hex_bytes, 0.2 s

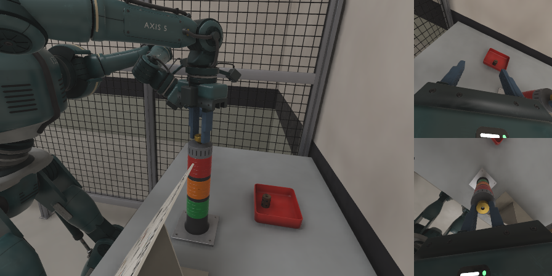R -8 185 491, 0 100 0, 70 0 -71, 27. L 2 180 677, 81 58 9, 11 1 -99, 78. Base. Camera 1217, 2 36 93, 100 -5 0

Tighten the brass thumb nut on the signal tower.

8047FD7FF8008013029EB80080080080080080049C800800800
